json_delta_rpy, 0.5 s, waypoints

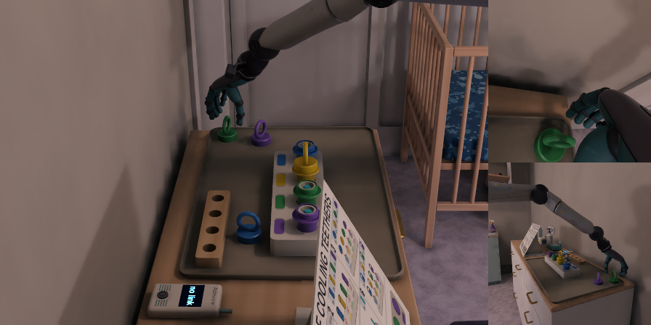R 739 -269 65, 0 1 -100, 82 -57 -1, 65, tips 15 7 124, 21 87 126, 3 87 126, -12 87 122, -28 89 109. Base. Camera 665 1368 839, 2 -87 -48, -100 0 -4

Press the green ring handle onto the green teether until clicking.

{"arm": {"position": {"x": 0.0, "y": 0.0, "z": -36.0}, "rotation": {"roll": -0.4, "pitch": -0.4, "yaw": -0.1}, "grip": 0.67, "thumb": {"thumb_x": 0.2, "thumb_y": 0.3, "thumb_z": -0.2}, "index": {"index_x": 0.0, "index_y": -0.5, "index_z": -0.2}, "middle": {"middle_x": 0.1, "middle_y": 0.6, "middle_z": -0.1}, "ring": {"ring_x": 0.0, "ring_y": -0.5, "ring_z": 0.0}, "little": {"little_x": 0.1, "little_y": 0.0, "little_z": 0.0}}, "base": {"forward": -0.4, "left": 0.3, "turn_left": 0.0}}
